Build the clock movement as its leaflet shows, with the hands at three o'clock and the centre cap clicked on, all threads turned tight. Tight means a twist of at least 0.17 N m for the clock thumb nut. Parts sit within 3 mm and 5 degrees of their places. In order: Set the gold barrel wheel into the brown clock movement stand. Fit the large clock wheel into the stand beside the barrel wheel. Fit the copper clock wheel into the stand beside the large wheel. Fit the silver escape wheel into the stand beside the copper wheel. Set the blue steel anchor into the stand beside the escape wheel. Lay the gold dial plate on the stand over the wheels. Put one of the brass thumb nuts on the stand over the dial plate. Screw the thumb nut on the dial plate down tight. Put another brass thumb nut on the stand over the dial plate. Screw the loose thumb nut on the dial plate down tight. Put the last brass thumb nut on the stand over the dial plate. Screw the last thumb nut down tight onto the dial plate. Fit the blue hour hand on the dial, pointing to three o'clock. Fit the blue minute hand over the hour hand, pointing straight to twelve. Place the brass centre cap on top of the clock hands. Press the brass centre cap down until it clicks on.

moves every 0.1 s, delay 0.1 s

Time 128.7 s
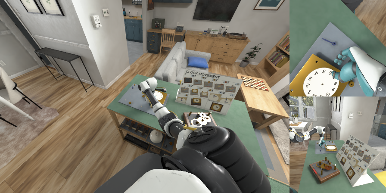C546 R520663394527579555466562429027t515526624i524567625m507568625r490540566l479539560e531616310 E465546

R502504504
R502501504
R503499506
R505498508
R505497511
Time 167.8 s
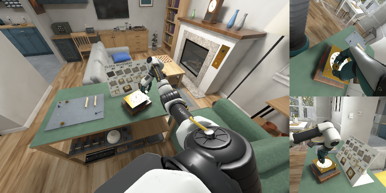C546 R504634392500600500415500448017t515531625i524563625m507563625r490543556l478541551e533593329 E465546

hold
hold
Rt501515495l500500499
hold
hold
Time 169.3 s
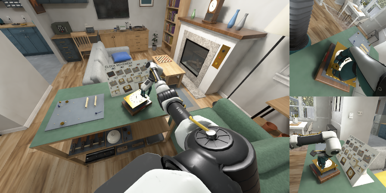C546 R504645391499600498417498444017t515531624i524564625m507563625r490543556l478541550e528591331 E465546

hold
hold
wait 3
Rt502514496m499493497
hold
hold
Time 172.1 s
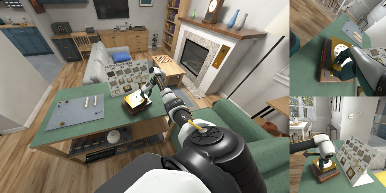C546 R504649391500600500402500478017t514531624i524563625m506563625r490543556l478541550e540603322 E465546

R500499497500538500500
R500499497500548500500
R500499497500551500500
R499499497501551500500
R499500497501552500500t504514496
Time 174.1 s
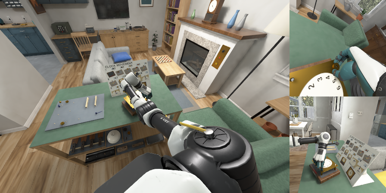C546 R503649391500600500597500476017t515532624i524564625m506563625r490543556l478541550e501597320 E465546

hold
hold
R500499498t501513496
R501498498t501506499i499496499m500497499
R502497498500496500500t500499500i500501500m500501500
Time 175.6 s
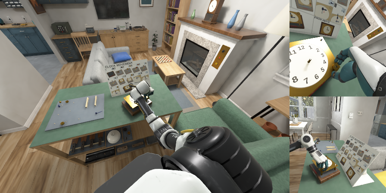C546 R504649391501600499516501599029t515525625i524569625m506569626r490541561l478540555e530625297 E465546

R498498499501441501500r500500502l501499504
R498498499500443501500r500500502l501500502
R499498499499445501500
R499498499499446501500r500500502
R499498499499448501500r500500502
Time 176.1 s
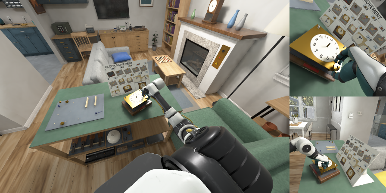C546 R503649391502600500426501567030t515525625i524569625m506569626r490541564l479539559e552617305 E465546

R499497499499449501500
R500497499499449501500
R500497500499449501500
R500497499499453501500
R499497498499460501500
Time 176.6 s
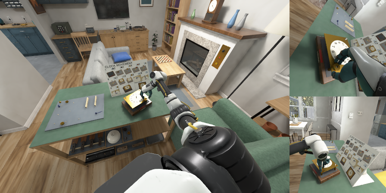C546 R503649391500600501401501485030t515524625i524569625m506569626r490541565l479539559e543605320 E465546

R499497498499464500500
R499497498500467500500
R499496497500479500500
hold
hold
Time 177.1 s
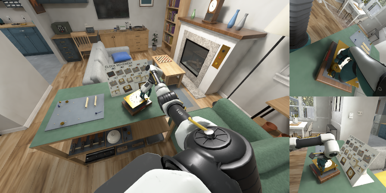C546 R503649391499600500417500444030t515524625i524569625m506569626r490541565l479539559e529594329 E465546

hold
R500498498
Rt500507500i500495500m500494500
R499498498500501500500
R500498498500502500500i500495500m500494500
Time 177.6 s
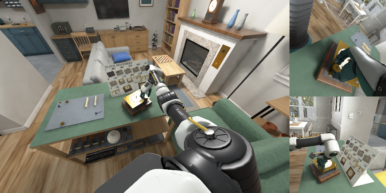C546 R503649391500600500417500444025t515526625i524567625m506566626r490541565l479539559e528594329 E465546

R500498498500503500500t500501499i500495500m500494499
R499498497500503500500t500500499i500495500m500494499
R499498497500503500500i500495500m500499499
R500498498501510499500t500506499i500499499m500499499
R501498499501523499500t501513497i499499499m500497498r500500499l500500499
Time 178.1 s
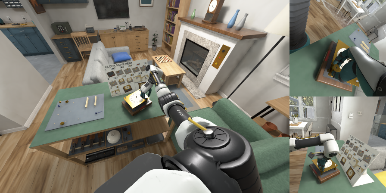C546 R503649391500600500413500452020t515526625i524560626m506561625r490541565l479539559e532597327 E465546

R501499499500533500500t502517496i499496498m500494498r500500497l500500497
R501498498500539501500t502513497m500495499
R500498498500544501500t503513497i499494498m500494498r500500497
R499498498500549500500t503514497i499493498m500492497r500500497l501501498
R499498498500552500500t503514496l501501498
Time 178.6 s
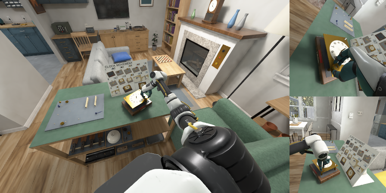C546 R503649391501600500401501511017t514530624i524562625m506562626r490541562l479539556e547608317 E465546

R499498498501552500500r500500497l501501498
R499499498501553500500t504514496i498493498l500500498
R499498499501555500500r499501497l500500498
R500498499501557500500
R500498499501557500500l500501498
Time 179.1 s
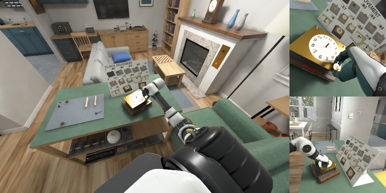C546 R503649391500600499450500587017t514530624i524562625m506562626r490541558l479540553e550620302 E465546

R500499499500558499500
R500499499500560499500r500501499
R500499499500562498500
R499498499499563498500
R499498499499563499500
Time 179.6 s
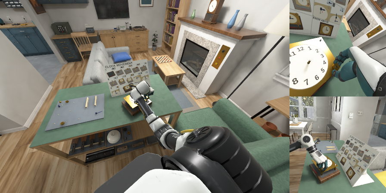C546 R504649392499600500559501581017t516529625i524562625m506561625r490542557l478541552e520623300 E465546

R500498499500562499500
R500498499500560498500
R499498499499555498500
R499498498499549499500
R500497498499541500500
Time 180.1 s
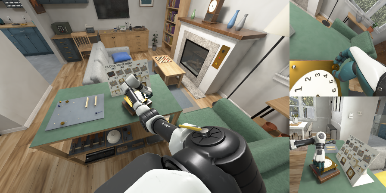C546 R504649392500600501600500495017t514529624i523561625m506561625r490542557l478541552e504604316 E465546

R500497498499526500500
hold
hold
hold
Rt502508498i500497499m500496498
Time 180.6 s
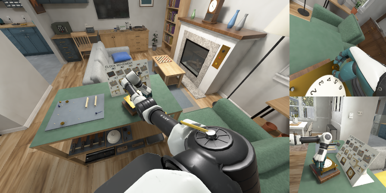C546 R504649391500600500596500473017t514529624i523561625m506561625r490542557l478541552e501597321 E465546

R500498498500496500500t499500500i500499500m500500501
R499498498500481500500t500498500i500502500m500502500
R499498498500466500500t500496500i500504500m500504500
R499498498500457500500t500495500i500507500m500508499r500499502l500499502
R500498499500448500500t501496500i500507500m500508500r500500504l500499504
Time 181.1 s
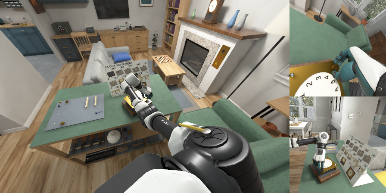C546 R504649391499600500599501512026t514525625i524565625m506565625r490542557l478541552e505609312 E465546

R500499499500441500500t501499500i500504500m500504500r500499503l500499503
R500499498501438499500t501501500r500499506l501498503
R500498498501437500500m500499500l501498503
R500498499501437500500r500499505
R499498499500438500500r500500502
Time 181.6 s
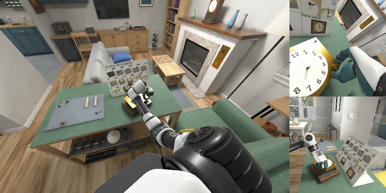C546 R504649391500600500537500593030t515524625i524569625m506569625r490540564l479538557e525625298 E465546

R499498499500440500500r500500502l500500501
R499498499500441501500
R499498499500443501500l500501501
R499498498499444501500
R499498498499446501500l500501501
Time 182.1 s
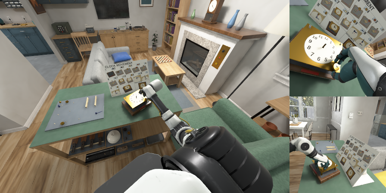C546 R503649391502600500440501580030t515524625i524569625m506569625r490540566l479539559e550620302 E465546

R499498499499448501500
R499498500499450501500
R499498500499449501500
R500497499499448501500
R500497499499453501500
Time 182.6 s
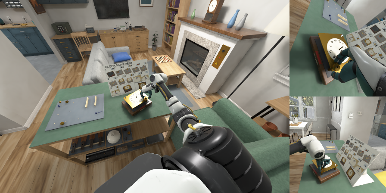C546 R503649391501600501400501501030t515524625i524569625m506569625r490540566l478539559e546608317 E465546

R499497498499459501500
R499497498499464500500
R499497498500468500500
R499497497500480500500
R500497497500491499500
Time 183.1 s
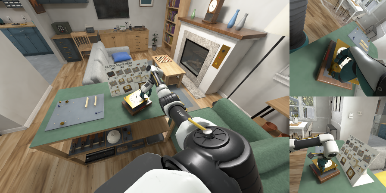C546 R503649391499600500416499445030t515524625i524569625m506569625r490540566l478539559e529594329 E465546

hold
hold
hold
R499498497500502500500t500506500i500495500m500495500
hold
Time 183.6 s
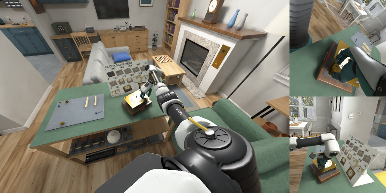C546 R503649391500600500417500444028t515525625i524568625m506568626r490540566l478539559e528594329 E465546

R500498498500502500500t500506500i500495500m500494500
R500498498500503500500t500500499i500494500m500494500
R500498498500503500500i500495500m500494500
R500499497500505500500i500494500m500497500
R500499498500517500500t500504499i500499499m500498499
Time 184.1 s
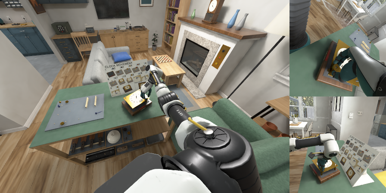C546 R503649391500600500414500449021t515525624i524561626m506561626r490540566l478539559e530596328 E465546

R501499499501529500500t501511498i499497499m500497498r500500498l501500499
R501498499501536500500t502516497i499496498m500494497r500500497l501500497
R501498498500542500500t503516496i498493498m499493497
R500498498500548501500m499491496r500500497
R499498498500551501500t503513496r500500497l501500498
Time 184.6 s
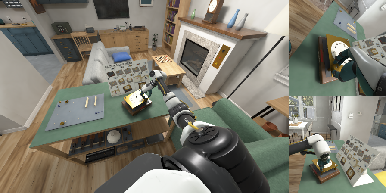C546 R503649391501600500400501502017t514529624i524561626m506562626r490540564l479539557e544607318 E465546

R499498498501552500500t503512497i499492497l501501498
R499498499501553500500r500500497l500501498
R499498499501555500500r500500497l500500498
R500498499501556500500
R500498498501556500500r500501497l500501498
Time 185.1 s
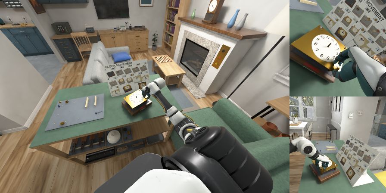C546 R503649391500600499442500581017t514529624i524561625m506561625r490540559l479540554e551619303 E465546

R500498498500557500500
R500498498500559499500
R500498498500561499500r499501499l500501499
R500498498500563498500
R500498498500563498500
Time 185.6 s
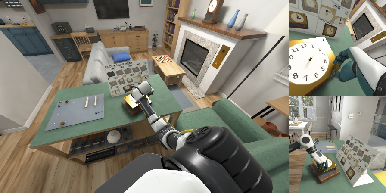C546 R504649391499600500550501587017t515529624i524561625m506561625r490541557l478542552e522624298 E465546

R500498498500563499500m500493497r500502499l500500499
R499498498500563499500
R499497498499559499500
R499497498499552499500
R500497498500545499500
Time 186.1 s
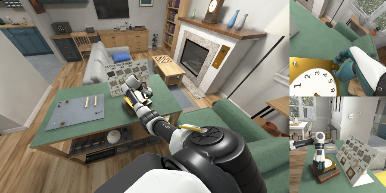C546 R504649391500600500600500502017t515529624i524561625m506561625r490543556l478542551e504606314 E465546

R500497497500533499500
R500497497500517500500
hold
R500497498
hold
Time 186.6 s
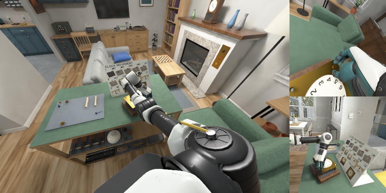C546 R504649391500600500596500472017t515529624i524561625m506561625r490543556l478542551e501597320 E465546

hold
R500497498500499500500t501510497i499495498m500495498
R500497499500495500500t500503500i500498500m500499500
R500498499500482500500t500499500i500501500m500501500
R499498499500468500500t500497500i500504500m500503500
R500498498500459500500t500495500i500506500m500506500
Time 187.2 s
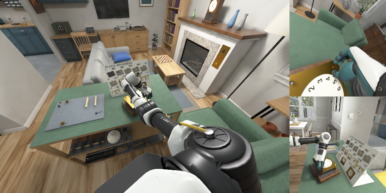C546 R504649391500600500600500495021t515527625i525563625m506563626r490543556l478542551e504604316 E465546

R500498499501450500500t500495500i499507500m500507500r500500503l500499501
R500499499501442500500t500499500i499504500r500499504l501498505
R500499498500437500500r500498507l500499504
R500498498500437500500r500499504l501499506
R500498499501437500500r500500503
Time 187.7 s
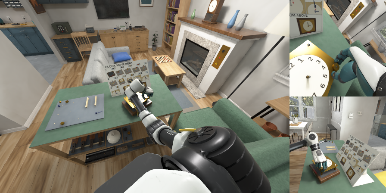C546 R504649391500600499558501582030t515524624i524569625m506570626r490541562l478540555e519623300 E465546

R499498499501438500500m500499500r500500502l501499504
R499498499500439500500r500500502l500500502
R499498499500441501500
R499499499500443501500r500499501l500500501
R499499498499444501500r500499501
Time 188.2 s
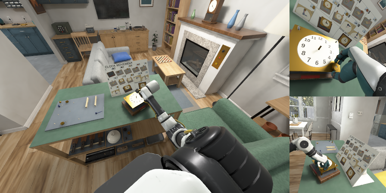C546 R503649391501600500458500591029t515525624i524569625m506569626r490541565l478539559e546622300 E465546

R499498499499446501500
R499497499499448501500r500499501
R499498499499449501500
R499498499499449501500
R500497500499449501500
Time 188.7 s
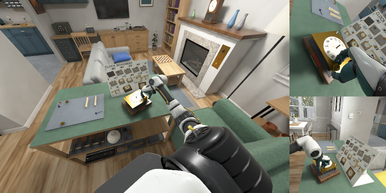C546 R503650391502600501404501530029t515525624i524569625m506569626r490540566l479539560e552613310 E465546

R500497499499452501500
R499497498499459501500
R499497498499465500500
R499497498500468500500
R499497497500477500500
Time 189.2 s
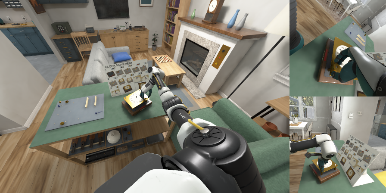C546 R503649391500600500410500457029t515525624i524569625m506569626r490540566l479539560e535600325 E465546

hold
hold
hold
Rt500504500i500497500m500496500
R500498498500501500500t500505500i500496500m500494500
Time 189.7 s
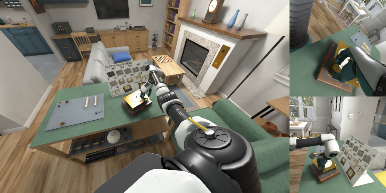C546 R503649391500600500417500444028t515525624i524568625m506568626r490540566l479539560e528594329 E465546

R500498498500502500500t500505500i500496500
R500498498500503500500t499500500i500495500m500494500
R500497497500503500500t500499500i500495500m500494500
R500498498500505500500i500495500m500499499
R500499499501517500500i500495500m500500499
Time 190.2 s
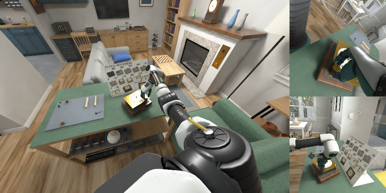C546 R503649391500600500414500449021t515525625i524561625m506561626r490540566l479539560e530595328 E465546

R501499499501529500500t500503499i500499500m500497499
R501498498500536500500t500509498i499497499m500494499r500500499l500500499
R501498498500542500500t501514497i499495498m500492498r500500497l501500497
R500498499500547500500t502516496i499493497m499490496
R500498499500551500500t502514496r500500497
